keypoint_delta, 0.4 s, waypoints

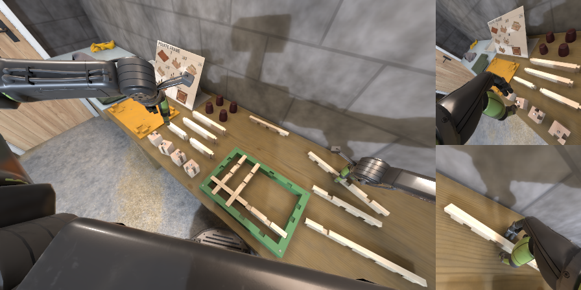R 527 579 270, 0 100 0, 83 0 56, 38, tips 15 20 124, 23 73 126, 6 73 126, -10 40 67, -21 39 59. L -181 347 385, 0 100 0, 33 0 -95, 28, tips 15 -25 125, 23 -68 126, 7 -68 126, -10 -40 66, -22 -39 60. Base. Camera 602, 0 80 61, 100 0 0

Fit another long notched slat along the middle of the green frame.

R499500500517500512483500489t501515500i498492500m498491500r499500500l499500500 L500500500501500496499500504t500500500i500500500m500500500r500500500l500500500 B500500500
